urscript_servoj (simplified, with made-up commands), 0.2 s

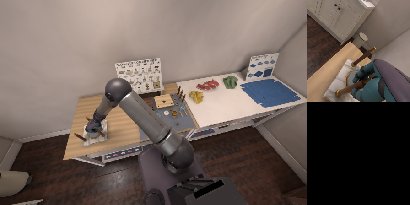R joints -34 61 10 83 -120 -23 73, 445 452 145, 2 1 -100, 1 100 1, 11, tips 15 32 124, 24 58 125, 7 60 126, -10 41 62, -22 40 57. Torso joints 822. Base. Camera 13 132 919, 57 -19 -80, -32 -95 0
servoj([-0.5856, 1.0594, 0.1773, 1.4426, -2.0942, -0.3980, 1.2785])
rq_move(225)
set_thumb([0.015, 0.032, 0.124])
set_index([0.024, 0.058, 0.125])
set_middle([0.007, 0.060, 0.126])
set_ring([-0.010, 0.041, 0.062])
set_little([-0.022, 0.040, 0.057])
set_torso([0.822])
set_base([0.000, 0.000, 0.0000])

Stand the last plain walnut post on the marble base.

servoj([-0.5137, 1.0937, 0.2658, 1.4645, -2.0415, -0.3413, 1.1492])
rq_move(255)
set_thumb([0.015, 0.036, 0.123])
set_index([0.023, 0.056, 0.125])
set_middle([0.007, 0.058, 0.125])
set_ring([-0.010, 0.040, 0.063])
set_little([-0.021, 0.040, 0.057])
set_base([0.000, 0.000, 0.0001])
